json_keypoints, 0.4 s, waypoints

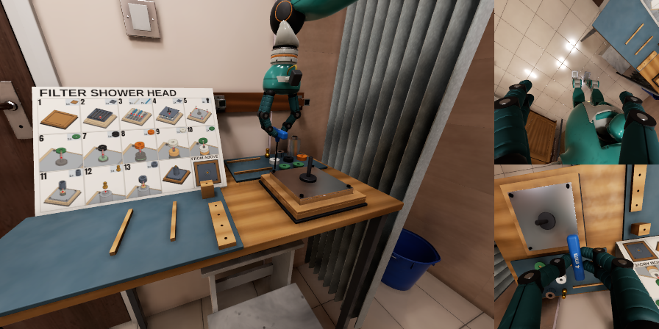R 384 -476 163, 1 2 -100, 61 79 2, 10, tips 0 -14 145, 12 12 146, -12 15 146. L 342 184 389, 0 -7 -100, 4 -100 7, 126, tips 0 75 145, 12 -74 147, -12 -74 147. Base. Head -52 22. Camera 165 -73 251, 58 -73 -37, -78 -62 0
{"right": {"points": [383.3, -479.1, 282.5, 374.9, -488.4, 162.2, 393.5, -464.5, 162.8], "thumb": [0.0, -13.9, 145.2], "index": [11.5, 12.3, 146.2], "middle": [-11.5, 14.8, 146.1]}, "left": {"points": [341.7, 192.8, 508.6, 344.7, 111.3, 394.2, 338.4, 256.9, 383.7], "thumb": [0.0, 75.1, 145.4], "index": [11.5, -74.0, 146.6], "middle": [-11.5, -74.0, 146.6]}, "base": [0.0, 0.0, 0.000], "head": [-0.900, 0.383]}

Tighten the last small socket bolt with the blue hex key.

{"right": {"points": [383.9, -480.9, 281.8, 384.3, -489.2, 161.7, 385.0, -469.2, 162.0], "thumb": [0.0, 5.7, 136.1], "index": [11.5, -0.4, 141.1], "middle": [-11.5, -5.0, 137.3]}, "left": {"points": [341.8, 192.6, 508.8, 344.7, 111.1, 394.4, 338.4, 256.7, 383.8]}, "base": [0.1, 0.0, 0.000]}
